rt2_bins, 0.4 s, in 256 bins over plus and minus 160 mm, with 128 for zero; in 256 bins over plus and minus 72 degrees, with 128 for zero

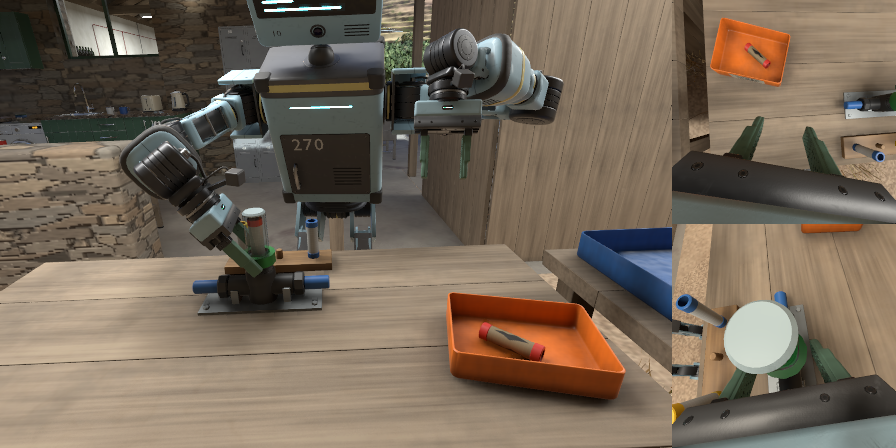R 626 -60 87, -13 58 -80, 98 21 0, 70. L 541 273 223, 38 -5 -92, -14 -99 -1, 55. Camera 1199 157 380, -92 -11 -36, -11 99 -3

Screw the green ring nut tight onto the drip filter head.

0 128 128 128 128 128 147 156 128 128 128 128 128 128 127
